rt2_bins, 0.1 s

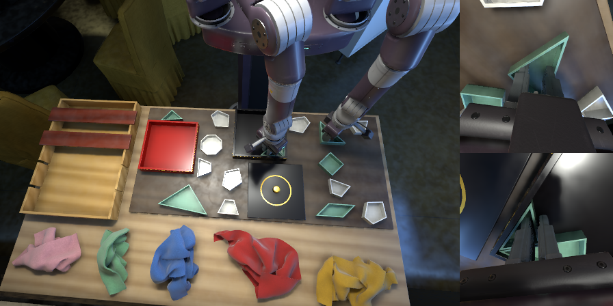R 355 13 837, 0 0 -100, -71 -71 0, 12. L 288 235 832, 0 0 -100, -71 71 0, 22. Base. Camera 667 -79 1645, -34 -5 -94, -7 100 -3

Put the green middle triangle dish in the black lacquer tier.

0 128 128 132 128 128 128 223 128 128 130 128 128 128 181 128 128 128
